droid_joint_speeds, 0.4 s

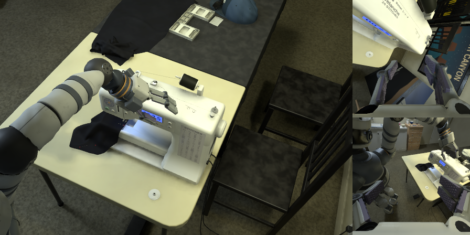R joints 147 45 70 79 -3 -87 111, 315 -102 496, -26 83 -49, 93 35 10, 120. L joints 166 -15 -43 95 -112 61 20, 486 301 393, 65 -18 -74, 73 -12 68, 66. Torso joints 440. Camera 274 -236 1145, 26 54 -80, 93 -36 6

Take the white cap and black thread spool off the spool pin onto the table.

[0.00, 0.00, 0.00, 0.00, 0.00, 0.00, 0.00, 0.00, -0.41, 0.43, -0.31, -0.83, -0.05, 0.25, 1.17, 0.45, 0.000]
